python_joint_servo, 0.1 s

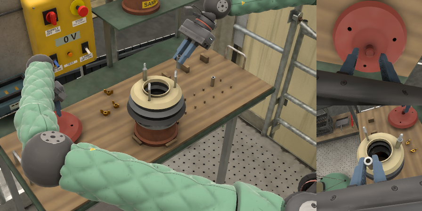R joints 110 42 -99 111 -52 46 -32, 710 22 322, 0 74 -67, 100 0 0, 15. L joints 104 41 -117 71 105 -77 26, 956 393 102, 0 0 -100, 0 100 0, 44. Torso joints 524. Base. Camera -58 746 1043, 58 -48 -66, -63 -78 1
right.servo_j([1.915, 0.739, -1.733, 1.937, -0.906, 0.796, -0.567])
right.gripper.move(0.015)
left.servo_j([1.813, 0.720, -2.034, 1.246, 1.840, -1.342, 0.459])
left.gripper.move(0.044)
torso.move(0.524)
base.move(0.000, 0.000, 0.000)

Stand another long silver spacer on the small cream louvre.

right.servo_j([1.939, 0.723, -1.753, 1.954, -0.945, 0.748, -0.490])
right.gripper.move(0.000)
left.servo_j([1.813, 0.719, -2.034, 1.245, 1.841, -1.342, 0.459])
